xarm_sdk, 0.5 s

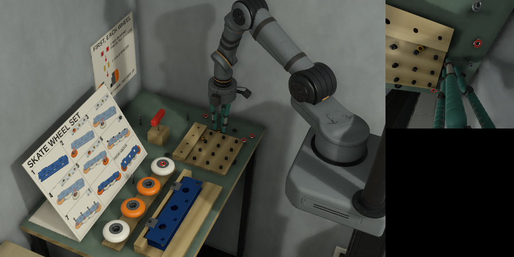R 511 -254 23, -1 1 -100, 87 -49 -1, 25. Base. Camera -27 1135 1304, 32 -68 -66, -90 -43 1
arm.set_servo_cartesian([510.5, -253.5, 22.6, -179.5, -0.2, 60.5])
arm.set_gripper_position(165)
base.move(0.0, 0.0, 0.0)

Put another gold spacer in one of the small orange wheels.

arm.set_servo_cartesian([510.2, -251.6, 18.2, -179.6, -0.2, 60.5])
